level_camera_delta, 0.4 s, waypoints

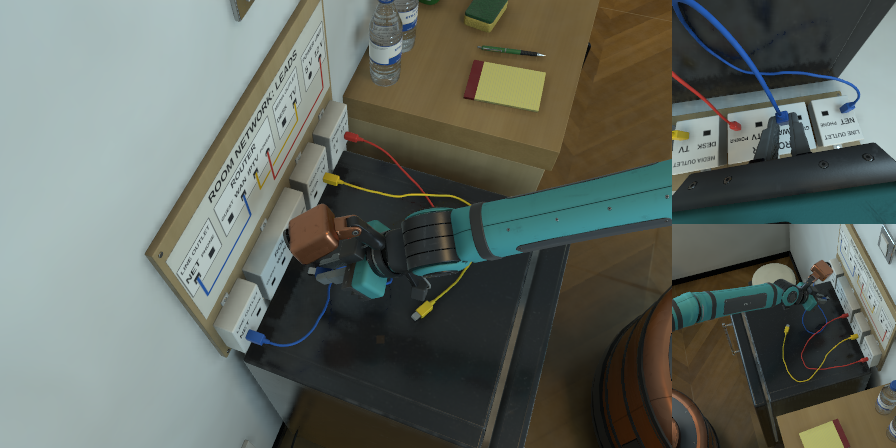R -67 862 410, -72 68 15, -21 -1 -98, 15. Camera 976, -5 86 50, 100 6 0

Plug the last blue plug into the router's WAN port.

R464519519502519504485
